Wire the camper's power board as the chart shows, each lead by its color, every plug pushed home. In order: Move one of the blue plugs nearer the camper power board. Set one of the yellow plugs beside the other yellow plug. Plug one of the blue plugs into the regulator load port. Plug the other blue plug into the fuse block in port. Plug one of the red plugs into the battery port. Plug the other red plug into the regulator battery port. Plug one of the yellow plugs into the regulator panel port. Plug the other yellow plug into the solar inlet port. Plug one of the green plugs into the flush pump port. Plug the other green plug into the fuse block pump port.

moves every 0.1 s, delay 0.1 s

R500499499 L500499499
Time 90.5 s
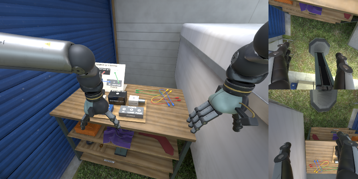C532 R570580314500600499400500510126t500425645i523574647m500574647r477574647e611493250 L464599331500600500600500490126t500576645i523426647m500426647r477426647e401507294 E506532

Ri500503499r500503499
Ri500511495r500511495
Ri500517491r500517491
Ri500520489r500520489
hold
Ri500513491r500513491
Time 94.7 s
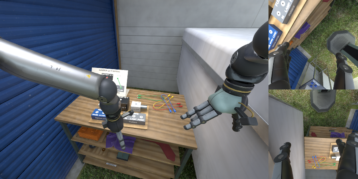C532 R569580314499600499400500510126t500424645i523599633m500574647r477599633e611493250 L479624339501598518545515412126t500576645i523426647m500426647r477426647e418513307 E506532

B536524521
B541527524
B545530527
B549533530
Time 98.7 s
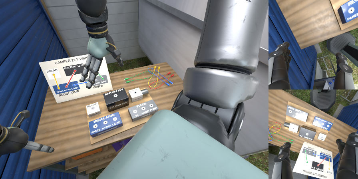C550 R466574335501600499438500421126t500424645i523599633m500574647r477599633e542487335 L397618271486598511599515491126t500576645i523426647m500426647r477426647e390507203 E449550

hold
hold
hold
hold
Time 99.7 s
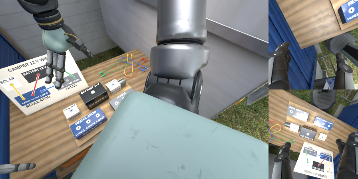C554 R447572331501600499456500410126t500427645i523599633m500571647r477599633e522486343 L391616249484598508598515512126t500576645i523426647m500426647r477426647e398505181 E437554

R520499542500501501500t500511500m500490500
R524502548t500510500m500490500
R526505550501501501500t500508500m500489500e522508506
R527510548501501501500t500506499m500489499e522507503
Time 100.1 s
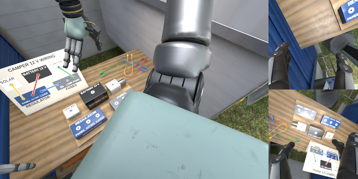C554 R454573348499600499455498411105t500437646i523599633m500560647r477599633e530490346 L390616249484598508598515512126t500576645i523426647m500426647r477426647e398505180 E437554

R529514547501501502500t500506499m500489499e522512507
R530520544501502502500t500506500m500489500e522511505
R531524541502502502500t500507500m500489497e521511505
R532528539502502503500t500508500m500489492e523518508
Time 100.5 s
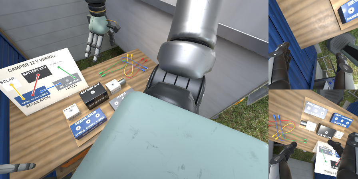C554 R467581369496600499453497412086t500443645i523599633m500547646r477599633e541495349 L390616249484598508598515512126t500576645i523426647m500426647r477426647e398505180 E437554

R531529537501502503500t500509499m500489487e523524511
R531531536501503503500t500509498m500489487e522526511
R532532534501503503500t500509495m500490491
R530531532501502503500t500509492m500490496
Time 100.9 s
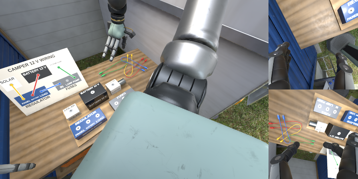C554 R480594386491600499450495413062t500453644i523599633m500532633r477599633e552505353 L390616249484598508598515512126t500576645i523426647m500426647r477426647e398506180 E437554

R528528530501502503500t500509490m500490499
R528529530501502502500t500510488m500495500
R528530530501502502500t500510491m500495500
R530531532501503503500t500509494m500496500
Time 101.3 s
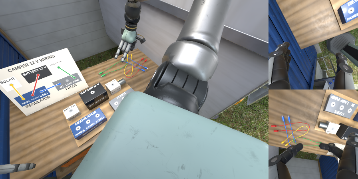C554 R494610402487599500448493415039t500466631i523599633m500523631r477599633e560516356 L390617249484598508598515512126t500576645i523426647m500426647r477426647e397506180 E437554

R531532533501503504500t500507498
R531533533501502504500t500506500
R531536532501503503500t500507501
R529538530501503503500t500503500m500497499
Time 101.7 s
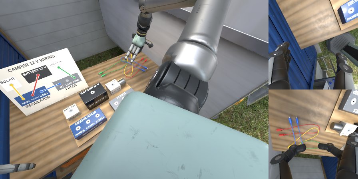C554 R507625417481598501445490417028t500474629i523599633m500519631r477599633e561524359 L390616249484598508598515512126t500576645i523426647m500426647r477426647e397506180 E437554

R527541528501503504500t500505498i500502498m500491496r500502498
R524544524500503505500t500501500i500504496m500501500r500504496
R523548520500504505500t500501500m500501500
R519547516501504504500t500502501i500504496m500505502r500504496
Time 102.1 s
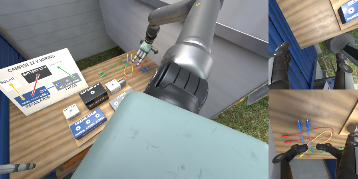C554 R517642427475597501443486419021t500477629i523598633m500516629r477598633e561534362 L390617249484598508598515512126t500576645i523426647m500426647r477426647e397506180 E437554

R515543513501503504500t500502500
R512534509501502504500
R509525505501502503500i500507494r500507494
R505512502
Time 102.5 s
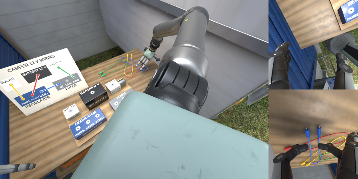C554 R523660433470595502441483421023t500478629i523598633m500519631r477598633e558548365 L390616249484598508598515512126t500576645i523426647m500426647r477426647e397506180 E437554

Ri500504496r500504496
hold
R500498498500500500500
Ri500504497r500504497
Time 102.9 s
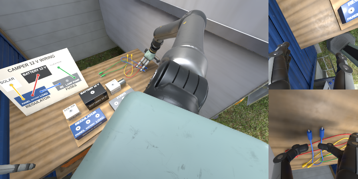C554 R524662434469595503440483422023t500479629i523599632m500519631r477599632e558551366 L390617249484598508598515512126t500576645i523426647m500426647r477426647e397506180 E437554

Ri500504496r500504496
R501499498i500504496r500504496
Ri500504497r500504497
R501501498
R502506499500499500500
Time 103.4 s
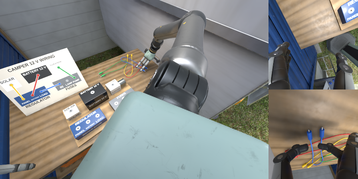C554 R524662434469595502440483422023t500479629i523600632m500519631r477600632e557551365 L390616249484598508598515512126t500576645i523426647m500426647r477426647e397506180 E437554

R503511499i500501499r500501499
R502514498500499500500
R501513498
R501511498
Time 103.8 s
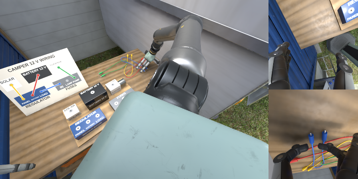C554 R524668434469595502441482421023t500479629i523603629m500519631r477603629e556558366 L390617249484598508598515512126t500576645i523426647m500426647r477426647e397506180 E437554

R501508498
R500506498
R500504498
hold
